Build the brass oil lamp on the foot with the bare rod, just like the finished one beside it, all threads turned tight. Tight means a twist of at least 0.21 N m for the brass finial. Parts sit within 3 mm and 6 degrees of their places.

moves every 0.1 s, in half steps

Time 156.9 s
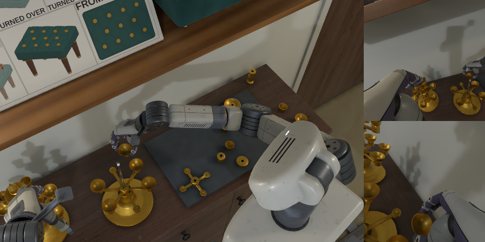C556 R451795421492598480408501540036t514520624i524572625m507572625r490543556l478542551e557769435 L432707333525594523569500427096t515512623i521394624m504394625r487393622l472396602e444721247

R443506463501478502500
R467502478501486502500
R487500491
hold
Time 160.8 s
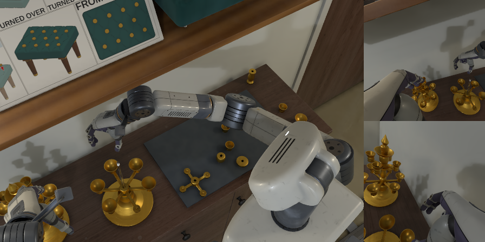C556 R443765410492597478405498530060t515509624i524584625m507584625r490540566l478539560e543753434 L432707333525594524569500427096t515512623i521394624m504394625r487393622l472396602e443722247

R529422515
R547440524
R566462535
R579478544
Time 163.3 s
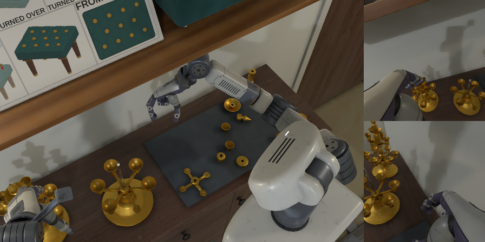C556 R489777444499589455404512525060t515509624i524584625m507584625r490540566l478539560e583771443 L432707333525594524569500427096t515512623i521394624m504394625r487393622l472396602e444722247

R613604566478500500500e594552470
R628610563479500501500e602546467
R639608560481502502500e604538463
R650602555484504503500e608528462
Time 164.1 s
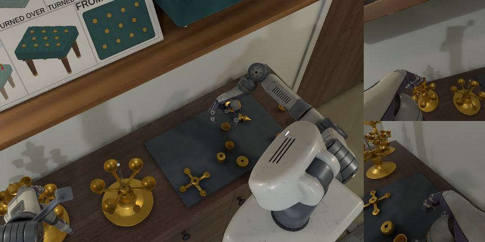C556 R545814465493578437404513527060t515509624i524584625m507584625r490540566l478539560e624782428 L432707333525594524569500427096t515512623i521394624m504394625r487393622l472396602e444722247

R671546534504506505500
R667532529506506504500
R659518526511504504500e583460469
R646506523512502503500e575452475
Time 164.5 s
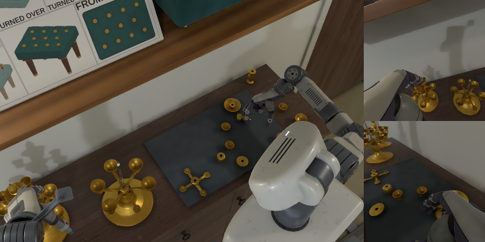C556 R578822471488580441405508531060t515509624i524584625m507584625r490540566l478539560e642777421 L432707333525594524569500427096t515512623i521394624m504394625r487393622l472396602e444722247

R635496522516502501500e567450479
R620488520516500501500e557452484
R605482521515498499500e546454489
R592478520515498499500e539454493
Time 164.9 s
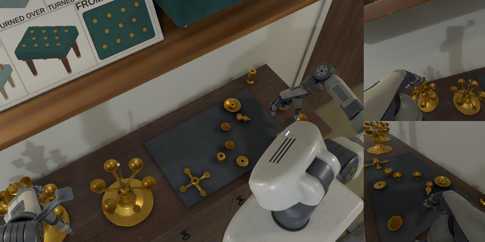C556 R602820475486586450405504532060t515509624i524584625m507584625r490540566l478539560e654768417 L432707333525594524569500427096t515512623i521394624m504394625r487393622l472396602e444721247

R577478518515498499500e532458493
R563478516513496500500e525464497
R549480514511496499500e518470500
R536484511509496500500e513476500
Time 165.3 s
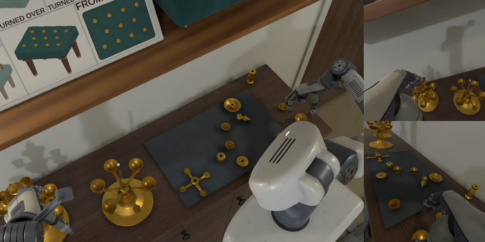C556 R615816479487590458405501530060t515509624i524584625m507584625r490540566l478539560e659760416 L432707333525594524569500427096t515512623i521394624m504394625r487393622l472396602e444722247

R526488508506498499500e511482499
R516492506e504490500
R506496504502500499500e503494501
R501498502
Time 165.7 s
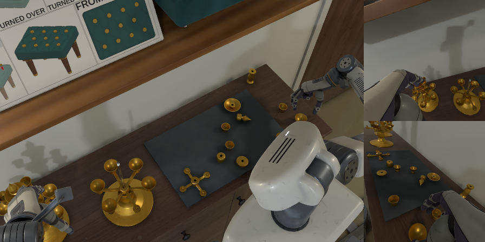C556 R619814480488591461405500530060t515509624i524584625m507584625r490540566l478539560e660758417 L432707333525594524569500427096t515512623i521394624m504394625r487393622l472396602e444721247

hold
hold
R500512500
R499524498
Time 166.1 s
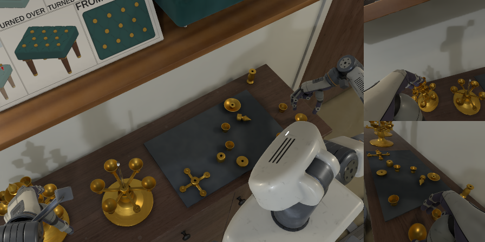C556 R619814480488591461404500530060t515509624i524584625m507584625r490540566l478539560e660758417 L432707333525594524569500427096t515512623i521394624m504394625r487393622l472396602e443722247

R499532498
R500530500
R500520500
hold
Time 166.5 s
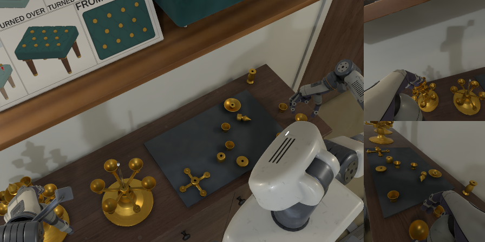C556 R619820480488591461404500530060t515509624i524584625m507584625r490540566l478539560e659760417 L432707333525594524569500427096t515512623i521394624m504394625r487393622l472396602e443722247

hold
hold
R502510499
R502522499500498500500
R502530499
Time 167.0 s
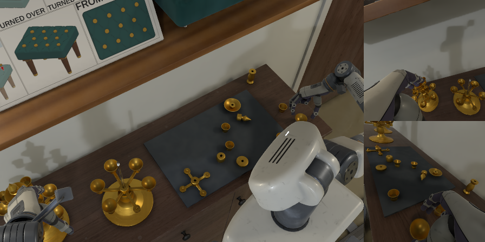C556 R619822480488591461404500529060t515509624i524584625m507584625r490540566l478539560e658761417 L432707333525594524569500427096t515512623i521394624m504394625r487393622l472396602e443722247

R500530500
R501528502
R500524500
R500518500
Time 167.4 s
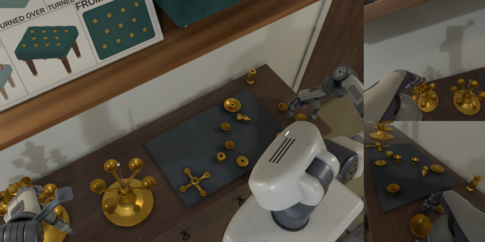C556 R619827480488591461404500529060t515509624i524584625m507584625r490540566l478539560e656763418 L432707333525594524569500427096t515512623i521394624m504394625r487393622l472396602e443722247

R500512500
hold
hold
hold
Rt500505500i500495500m499495501
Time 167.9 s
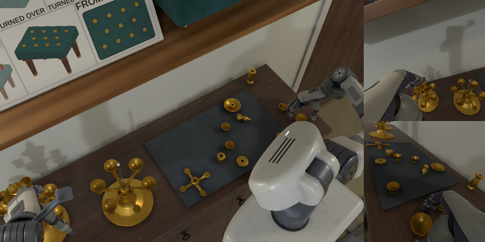C556 R619829480488591461404500529059t515509624i524584625m507584625r490540566l478539560e655764418 L432707333525594524569500427096t515512623i521394624m504394625r487393622l472396602e443722247

hold
Rt500505500i500495500m500495500
Rt500504500i500495500m500495500
Rt500504500i500495500m500495500
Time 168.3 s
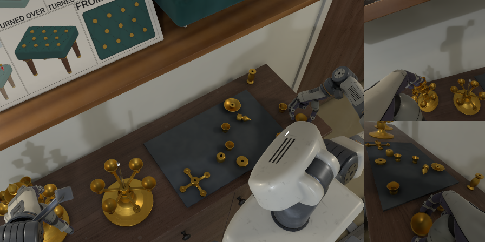C556 R619829480488591461404500529047t515515624i524577625m506577625r490540566l478539560e655764418 L432707333525594524569500427096t515512623i521394624m504394625r487393622l472396602e443722247

Rt500504500i500495500m500495500
Rt500504500i500495500m500495500
Rt500504500i500495500m500495500
Rt500504500i500499500m500495500
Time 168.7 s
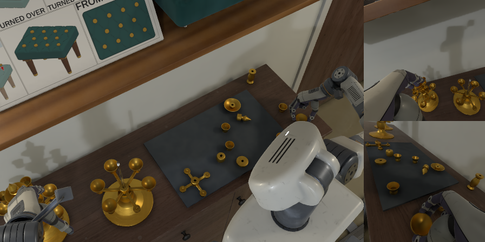C556 R619829480488591461404500529039t515518625i524572626m506571626r490540566l478539560e655764418 L432707333525594524569500427096t515512623i521394624m504394625r487393622l472396602e443722247

Rt500499500m500497500
Rt500505499i500497499m500498499r500500499
Rt500509498i499494499m500497498r500500497l501501498
hold
Rt501509499m500496499r500500497l501501497
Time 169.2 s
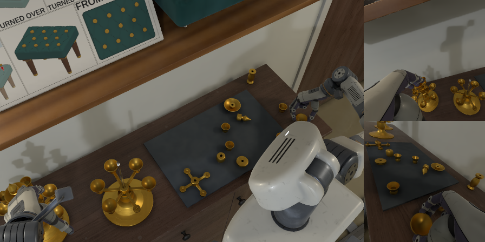C556 R619829480488591461404500529037t515519624i524572625m506570625r490540564l479539558e655764418 L432707333525594524569500427096t515512623i521394624m504394625r487393622l472396602e443722247

R500492500r500500497
R500480500i500495499r500500497l500500498
R494466496t501509499r500500497l500500498
R484452490r500500497l500500498
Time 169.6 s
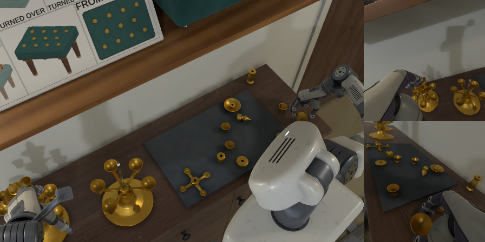C556 R619826480488591461404500529037t515519624i524572625m506570625r490540561l479540555e657763417 L432707333525594524569500427096t515512623i521394624m504394625r487393622l472396602e443722247

R461450474t501510498i499494499l500501498e526480476
R433456457500498500500t501511498m500495498r500501497l500501498e526488470
R411468443500496500500t502512498l500501498e521498466
R401474436i499493499l500501498e515506471
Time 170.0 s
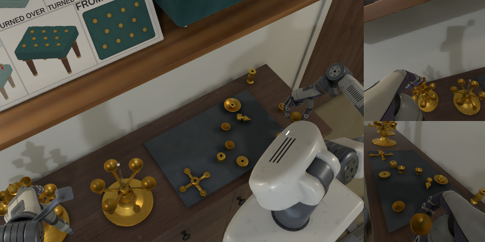C556 R608818473489592461404500528036t515520624i524572625m506570625r490541557l478541553e661761412 L432707333525594524569500427096t515512623i521394624m504394625r487393622l472396602e444721247

R398476436501498502500r500501499l500501498e509506478
R401476436501496502500t501512498e505504487
R401478436e501502497
R400478435498498501500r499501499
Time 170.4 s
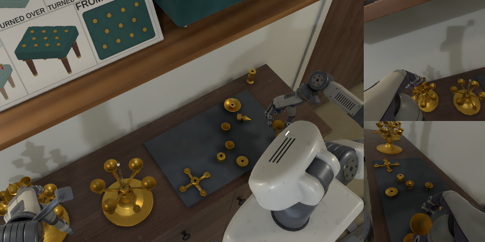C556 R588813460490592461403500525036t515520624i524571626m506570625r490542557l478542551e663761409 L432707333525594524569500427096t515512623i521394624m504394625r487393622l472396602e444721247

R398476436498498501500
R399476437500496500500
R399476437
R401476436500498500500
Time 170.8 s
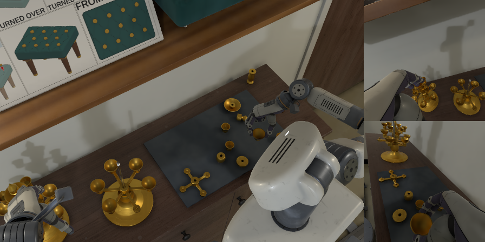C556 R568809448491592461403500523036t515520624i524571626m506570625r490542556l478542551e661760414 L432707333525594524569500427096t515512623i521394624m504394625r487393622l472396602e443722247

R402476438499498503500
R402476438499496503500
R402476438
R399476437500498500500
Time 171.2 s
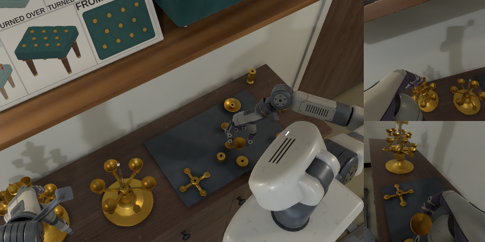C556 R549804435491591460402500521036t515520624i524571626m506570625r490542556l478542551e654760423 L432707333525594523569500427096t515512623i521394624m504394625r487393622l472396602e443722247

R399478437500498500500
R399476437500496500500
R399476437
R398476436
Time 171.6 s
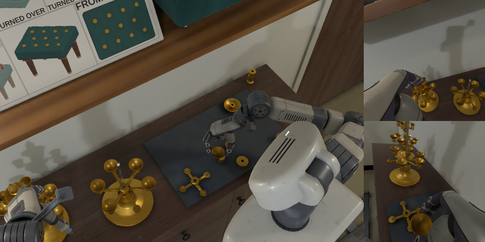C556 R529800423493591460402500519036t515520624i524571626m506570625r490542556l478542551e637773429 L432707333525594523569500427096t515512623i521394624m504394625r487393622l472396602e443722247

R398476436501498502500
R398476436501496502500
R399476437500496500500
R401478436e369538496
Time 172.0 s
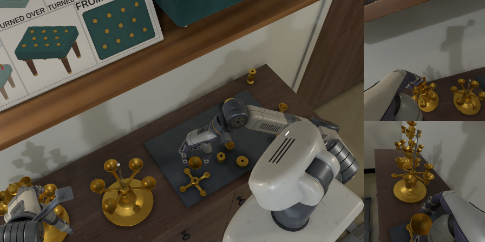C556 R510795410493591460401500517036t515520624i524571626m506570625r490542556l478542551e613784431 L432707333525594523569500427096t515512623i521394624m504394625r487393622l472396602e443722247

R400476435500496500500e368530488
R401476436
R399476437501496502500
R399476437
